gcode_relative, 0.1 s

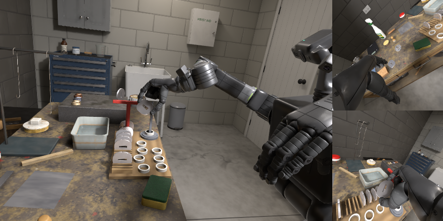R 588 -162 187, 47 -1 -88, 62 -70 34, 36, tips 15 11 124, 15 80 126, 6 45 62, -10 42 56, -22 42 51. L 380 282 237, 0 0 -100, -100 0 0, 96, tips 15 12 123, 21 -106 124, 4 -106 125, -13 -107 122, -28 -104 102. Base. Camera 657 542 411, -19 -93 -32, -98 16 12

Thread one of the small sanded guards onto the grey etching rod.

T1 G91 G1 X-5.1 Y-12.2 Z0.4 A3.4 B-2.9 C-3.3 S21.2
T2 G91 G1 X0.4 Y0.0 Z-0.1
